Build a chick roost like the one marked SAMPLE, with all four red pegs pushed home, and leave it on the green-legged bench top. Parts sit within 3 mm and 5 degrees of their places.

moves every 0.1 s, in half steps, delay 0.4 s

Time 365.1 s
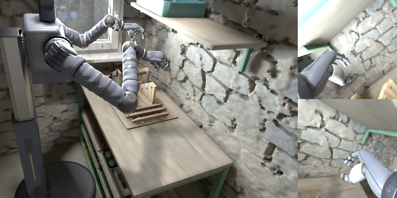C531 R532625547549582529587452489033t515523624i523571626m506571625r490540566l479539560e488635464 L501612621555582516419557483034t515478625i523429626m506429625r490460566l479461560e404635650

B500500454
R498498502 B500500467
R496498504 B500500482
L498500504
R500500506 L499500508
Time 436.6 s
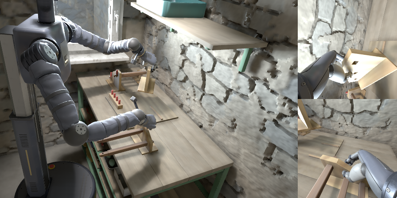C531 R514697513478584550591499542013t516532624i524559626m507560625r490543556l478542551e446646423 L517648591508586550401501514013t515469624i524441626m506440625r490458556l478459551e445635632

L467498436500538500500
L467498436500538500500
L467498438500536500500
L465498439498538500500
L463498439498538502500
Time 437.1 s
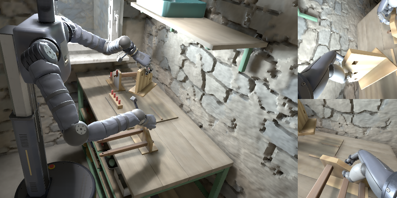C531 R514697513478584550591499542013t516532624i524559626m507560625r490543556l478542551e446646423 L509645573525586544412501548013t515469624i524441626m506440625r490458556l478459551e446635631

L463498439500536500500
L463498439500536500500
L461498439498538500500
L459498443498538500500
L457498443500538500500
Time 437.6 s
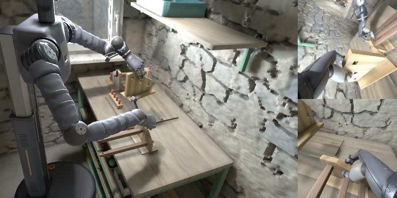C531 R514697513478584550591499542013t516532624i524559626m507560625r490543556l478542551e446646423 L500646556539586532435501576013t515469624i524441626m506440625r490458556l478459551e447637629

L457498443500538500500
L455498443500538500500
L453498444498538502500
L453498444498536502500
L451500444500536500500
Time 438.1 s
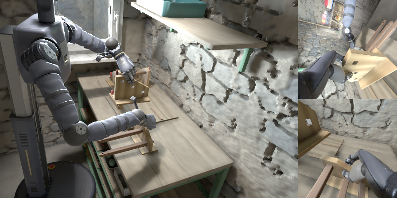C531 R514697513478584550591499542013t516532624i524559626m507560625r490543556l478542551e446646423 L490645539548586516466502594013t515469624i524441626m506440625r490458556l478459551e449638625

L451498446500538500500
L451498446498538500500
L451498446498538500500
L451498446500538502500
L451498446500538502500
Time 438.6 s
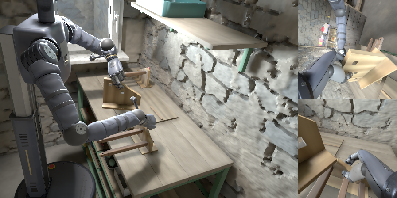C531 R514697513478584550591499542013t516532624i524559626m507560625r490543556l478542551e446646423 L477646522551586498501502600013t515469624i524441626m506440625r490458556l478459551e452639619

L451498446500538500500
L451498446498538500500
L451498446498538500500
L453498446500536500500
L453498446500536500500
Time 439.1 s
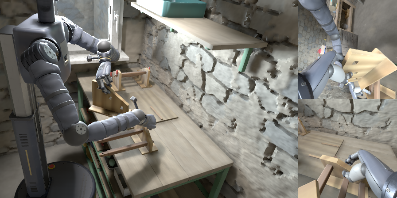C531 R514697513478584550591499542013t516532624i524559626m507560625r490543556l478542551e446646423 L463646507546587480537502593013t515469624i524441626m506440625r490458556l478459551e457639609

L453498446498538500500
L453500446498538500500
L453510446500538502500
L456528447500536502500e506492449
L464556457500528500500e506492471
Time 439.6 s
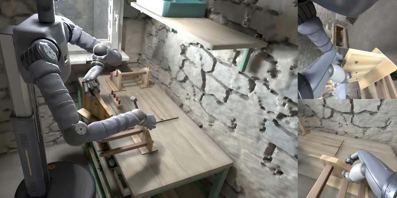C531 R514697513478584550591499542013t516532624i524559626m507560625r490543556l478542551e446646423 L450646491536586465567502574013t515469624i524441626m506440625r490458556l478459551e462637595

L474580472498520500500e503492492
L485592485498512500500e494512504
L494596496e479538510
L496598500500502500500e465558511
L498596500
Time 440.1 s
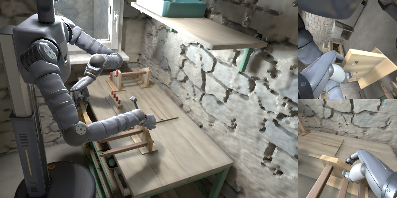C531 R514697513478584550591499542013t516532624i524559626m507560625r490543556l478542551e446646423 L438655476523587456587503550013t515469624i524441626m506440625r490458556l478459551e464636582

L504592504500502500500
L513584509
L531562516
L546538522
L546516522
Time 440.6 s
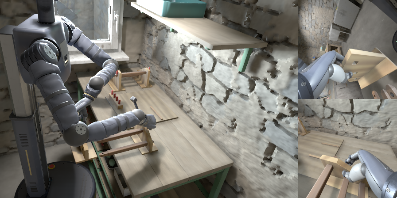C531 R514697513478584550591499542013t516532624i524559626m507560625r490543556l478542551e446646423 L436682475521586454589503546013t515469624i524441626m506440625r490458556l478459551e458646583

L536504519
L519500511
hold
hold
hold
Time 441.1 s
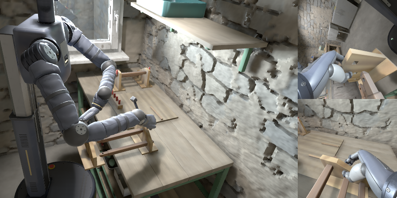C531 R514697513478584550591499542013t516532624i524559626m507560625r490543556l478542551e446646423 L445695480521586454589503545013t515469624i524441626m506440625r490458556l478459551e454650588

R500504500 L504502506
R502504502 L509508511498500500500
L511508511
R502504502 L511504511
L513502509
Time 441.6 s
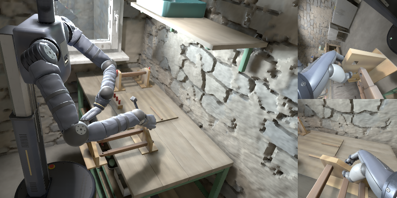C531 R514697513478584550591499542013t516532624i524559626m507560625r490543556l478542551e446646423 L447695480521586454589503545013t515469624i524441626m506440625r490458556l478459551e455649589

L513500507
L513498507
L513498507
L513498507
L513498507
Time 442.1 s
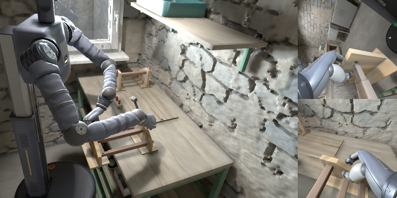C531 R514697513477584550591500542013t516531624i524559626m507560625r490543556l478542551e447646423 L450697483521586453589503545013t515469624i524441626m506440625r490458556l478459551e454650592

hold
L506500504500500500500
L504500502t501486496m499507497r500499499
hold
hold
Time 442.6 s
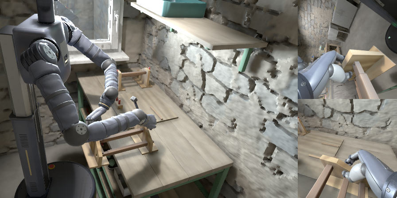C531 R514697513478584550591500542013t516531624i524559626m507560625r490543556l478542551e447646423 L453697484520586453589504545013t515468624i524440626m506440625r490458556l478459551e454649593

L498498500500500498500
L494496496502500496500
L492496495502500494500
L489496493502500494500
L487496493502502496500
L490496495502502496500
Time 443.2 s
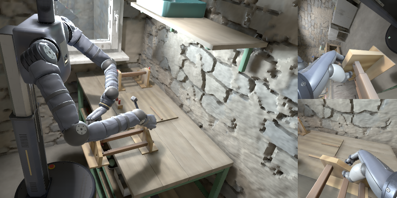C531 R515697513478584550591499542013t516531624i524559626m507560625r490543556l478542551e447646423 L453697484520586453589504545013t515468624i524440626m506440625r490457556l478459551e454649593

L490496495502500496500
L490496495502500494500
L490496495502500494500
L492496495502502496500
L496496496
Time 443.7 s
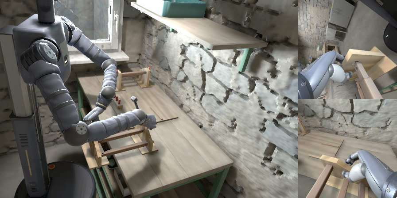C531 R515697513477584550591500542013t516531624i524559626m507560625r490543556l478542551e447646423 L450696483524586455590498544013t515468624i524440626m506440625r490457556l478459551e455648591

hold
hold
R504504502 L502500506500500502500
L505502512498500504500
R504504504 L509504513496500504500
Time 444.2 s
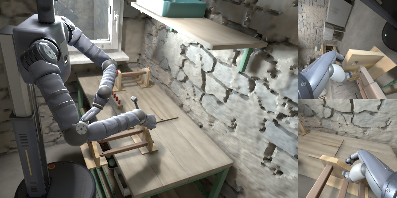C531 R515697513477584550591500542013t516531624i524559626m507560625r490543556l478542551e447646423 L448696481527585456590494544013t516468624i524440626m506440625r490457556l478459551e456648589

R506504504 L511502511t500485495m500506497
L511500509500500502500
Ri499493498m499495498 L513500507
L513500507
L513498507
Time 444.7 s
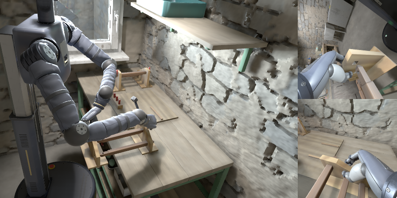C531 R515697513477584550591500542013t516531624i524559626m507559625r490543556l478542551e447646423 L449696483525585455590496544013t516468624i524440626m506440625r490457556l478459551e455649591

L513498507
L513498507
hold
hold
hold
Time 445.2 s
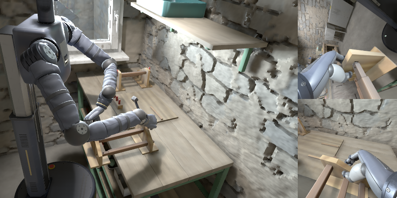C531 R515697513477584550591500542013t516531624i524559626m506559625r490543556l478542551e447646424 L451697485525586455590497544013t515468624i524440626m506440625r490457556l478459551e455648592

L498498498500498498500
L492496495502498496500
L489496491502498496500
L487496491502498496500e505494492
L485496491502498496500e505494492
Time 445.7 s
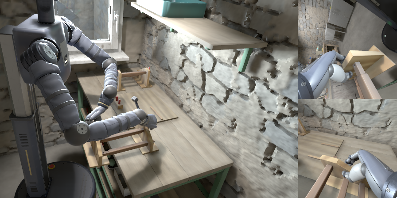C531 R515697513477584550591500542013t516531624i524559626m506559625r490543556l478542551e447646424 L453697485524586455590498544013t515468624i524440626m506440625r490457556l478459551e455648593

L487494493
L487496493500498498500
L490496495500498496500
L494496496
hold
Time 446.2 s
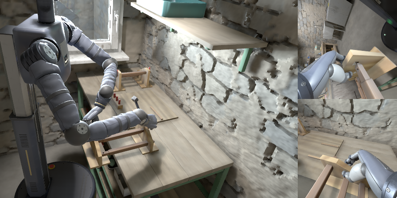C531 R515697513477584550591500542013t516531624i524559626m506559625r490543556l478542551e447646424 L450696483529585456589493545013t515468624i524440626m506440625r490457556l478459551e456647591

hold
hold
hold
L502502506500500504500
R502506502 L507504509498500506500
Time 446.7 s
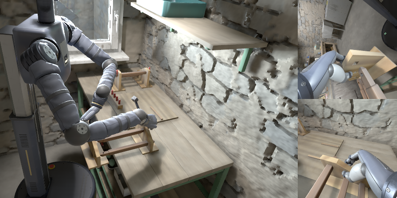C531 R515697513477584550591500542013t516531624i524559626m506559625r490543556l478542551e447646424 L448695482531585457588492546013t515468624i524440626m506440625r490457556l478459551e456647590

R504506502 L509504511496502506500
R504504502 L509504513
L511502511498500502500
L515500509
R504504502 L517498507500500502500
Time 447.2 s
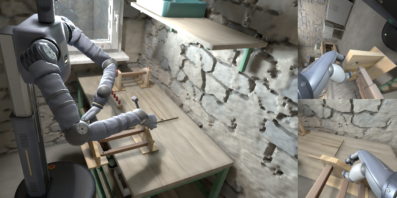C531 R516697513477584550591500542013t516531624i524559626m506559625r490543556l478542551e447646424 L448696483529585456588494546013t515468624i524440626m506440625r490457556l478459551e456648591

L515498507
L515498507
L513498507
L510500505
L506500504
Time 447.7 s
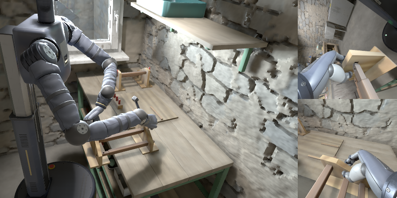C531 R516697514477584550591500542013t516531624i524558626m506559625r490543556l478542551e448646424 L451697485526585455589497546013t515468624i524440626m506440625r490457556l478459551e455648593

Lt499486495i498511496
hold
L502500502
L498498498502500496500
L492496495502500494500
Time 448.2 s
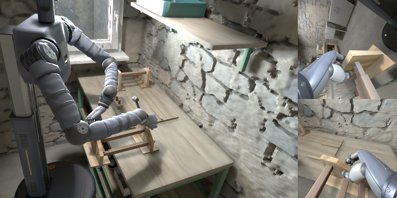C531 R516697514478584550591499542013t516531624i524559626m506559625r490543556l478542551e448646424 L453697486526585455589497546013t515468624i524440626m506440625r490457556l478459551e455647594

L489496493502500494500
L487496493502500496500
L485494491502500496500
L485494491502502496500
L487494493500502496500
L489496493500500496500
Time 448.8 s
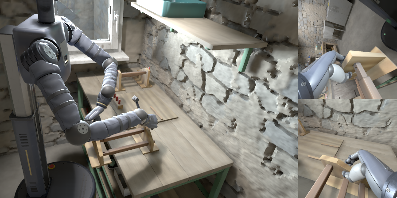C531 R516697514477584550591500542013t516531624i524559626m506559625r490543556l478542551e448646424 L452696485529585456589494546013t514468624i524441626m506440625r490457556l478459551e456647593

Ri499492497m500496498 L492498497
hold
Lt502485496i499509498
hold
hold
